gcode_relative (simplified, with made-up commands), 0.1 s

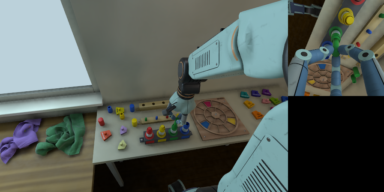R 270 -108 156, 0 1 -100, 94 -33 -1, 10, tips 0 -13 146, 11 6 147, -11 6 146. Base. Camera 44 173 661, 59 -32 -74, -47 -88 0

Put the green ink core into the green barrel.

G91 G1 X0.5 Y-0.4 Z-12.0 A0.0 B0.0 C0.0 S0.0
